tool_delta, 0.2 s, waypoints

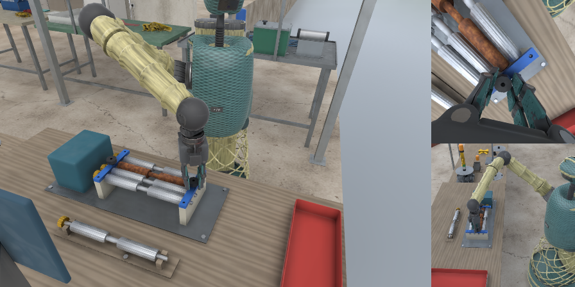R -46 585 625, 0 100 0, 98 0 20, 29. Base. Camera 703, 2 58 81, 100 -4 0

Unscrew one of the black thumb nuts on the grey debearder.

R500499501501501444471
